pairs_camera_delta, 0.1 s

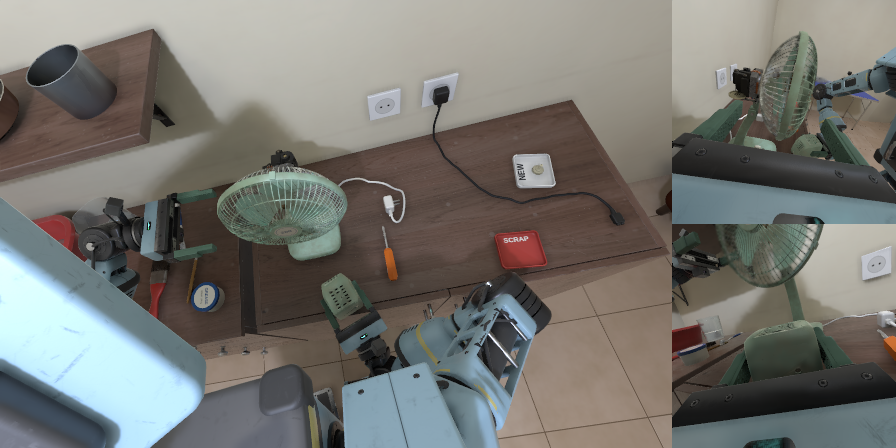R 10 170 730, -51 -83 22, 86 -51 5, 75. L -252 -8 600, 98 -19 -3, 17 90 -41, 110. Base. Camera 786, -18 -38 -91

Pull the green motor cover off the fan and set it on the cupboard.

R: position x=+1 y=+3 z=+5 rotation rx=+0.0 ry=-0.1 rz=+0.0 grip=-8 | L: position x=+0 y=+0 z=+0 | base forward=+0 left=+0 turn_left=+0.0
